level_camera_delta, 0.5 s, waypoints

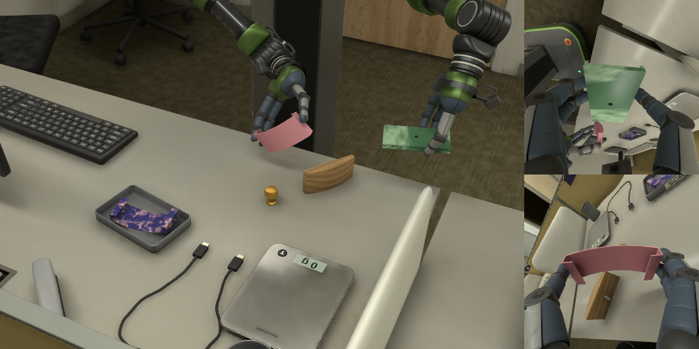R 36 794 1155, -14 37 -92, -67 65 36, 119, tips 0 -68 146, 12 68 147, -12 68 147. L 322 753 1058, -27 96 6, -19 1 -98, 59, tips 0 39 145, 12 -38 146, -12 -38 146. Base. Camera 907, 0 62 78, 100 0 0

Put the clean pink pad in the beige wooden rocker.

R510500496490536387485t500511503i500490503m500491503 L500500500500500500485t500481497i500514498m500514497 B500500500
